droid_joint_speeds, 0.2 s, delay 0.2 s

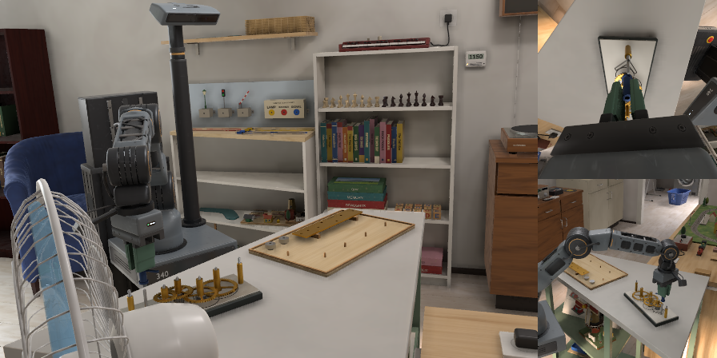R joints 25 38 63 0 79 -127, 565 -233 130, -1 1 -100, -98 -21 1, 12. Torso joints 360. Base. Camera 1493 -547 512, -81 53 -24, 56 83 -5

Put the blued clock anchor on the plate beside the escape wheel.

[0.00, -0.01, 0.04, 0.00, -0.04, 0.00, 1.00, 0.000, 0.000, 0.000, 0.00]
